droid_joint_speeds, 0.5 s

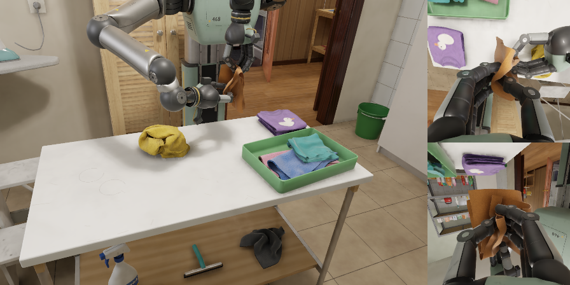R joints 69 55 -83 86 -60 66 -71, 468 -154 988, -35 91 -21, -93 -36 0, 0, tips 0 -6 142, 23 3 144, 0 12 147, -23 4 144. L joints 122 -7 -105 87 -71 33 -82, 454 -122 1067, -1 -1 -100, 2 -100 1, 0, tips 0 5 142, 23 -4 144, 0 -12 147, -23 -5 144. Torso joints 733. Base. Camera 1327 -592 1374, -78 36 -51, 40 92 3

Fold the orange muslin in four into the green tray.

[0.17, -0.04, -0.14, -0.14, -0.12, 0.13, -0.11, 1.00, 0.000, 0.002, -0.001, 0.000, 0.000, 0.000, 0.000, 0.000, 0.000, 0.000, 0.000, 0.000, 0.00, 0.00, 0.00, 0.00, 0.00, 0.00, 0.00, 1.00, 0.000, 0.000, 0.000, 0.000, 0.000, 0.000, 0.000, 0.000, 0.000, 0.000, 0.000, 0.000, 0.000, 0.000, 0.000, 0.000]
